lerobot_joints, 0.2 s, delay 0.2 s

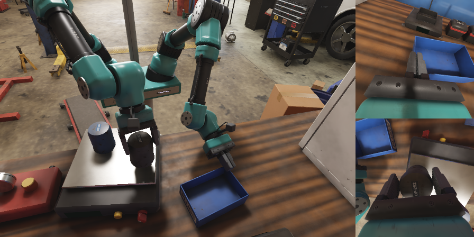R joints -7 38 87 145 -36 24, 714 -120 1011, 43 3 -90, 7 -100 0, 75. L joints -10 55 94 28 -47 145, 802 150 891, 95 8 -30, 8 -100 0, 2. Camera 1082 -161 1431, -69 29 -66, 36 93 3
{"right_j1.pos": -7.3, "right_j2.pos": 38.1, "right_j3.pos": 86.7, "right_j4.pos": 145.3, "right_j5.pos": -35.9, "right_j6.pos": 24.0, "right_grip.pos": 79, "left_j1.pos": -10.5, "left_j2.pos": 55.3, "left_j3.pos": 94.2, "left_j4.pos": 27.9, "left_j5.pos": -47.2, "left_j6.pos": 145.1, "left_grip.pos": 2}

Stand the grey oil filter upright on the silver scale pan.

{"right_j1.pos": -3.2, "right_j2.pos": 34.6, "right_j3.pos": 93.9, "right_j4.pos": 143.6, "right_j5.pos": -31.1, "right_j6.pos": 23.2, "right_grip.pos": 62, "left_j1.pos": -10.5, "left_j2.pos": 55.4, "left_j3.pos": 94.3, "left_j4.pos": 28.0, "left_j5.pos": -47.2, "left_j6.pos": 145.2, "left_grip.pos": 0}
